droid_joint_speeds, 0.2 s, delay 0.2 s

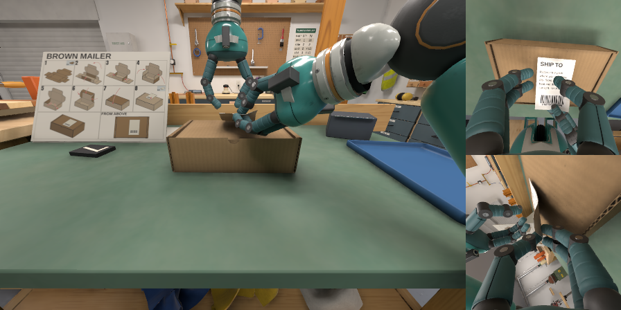R joints 36 15 -15 132 -156 73 23, 501 -21 961, 71 59 -39, -49 2 -87, 0, tips 0 -9 145, 12 4 146, -12 5 146. L joints 107 24 -59 51 -96 104 -40, 586 13 978, -6 0 -100, 0 -100 0, 31, tips 0 25 146, 12 -24 147, -12 -24 147. Torso joints 440. Base. Head 0 24. Camera 196 0 1012, 91 0 -41, 0 -100 0

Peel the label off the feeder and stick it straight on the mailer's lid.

[0.00, 0.00, -0.01, -0.01, -0.01, 0.00, 0.00, 1.00, 0.000, 0.000, 0.000, 0.000, 0.000, 0.000, 0.000, 0.000, 0.000, -0.05, -0.15, -0.06, -0.14, -0.04, -0.13, -0.03, 0.75, 0.000, 0.000, 0.000, 0.000, 0.000, 0.000, 0.000, 0.000, 0.000, 0.000, 0.000, 0.000, 0.00, 0.00, 0.00]
